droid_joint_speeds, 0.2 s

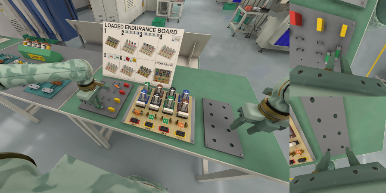R joints 81 62 -76 119 120 -114 94, 418 -284 103, 0 0 -100, 0 -100 0, 49. L joints 88 75 -96 118 108 -93 -18, 393 358 45, 0 0 -100, -100 0 0, 18. Torso joints 323. Base. Head 17 50. Camera 146 23 495, 62 19 -76, 29 -96 0

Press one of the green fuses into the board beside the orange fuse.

[0.00, 0.00, 0.00, 0.00, 0.00, 0.00, 0.00, 0.55, -0.01, 0.00, 0.00, -0.01, -0.01, 0.01, -0.01, 0.84, 0.000, 0.000, 0.000, 0.00, 0.00, 0.00]
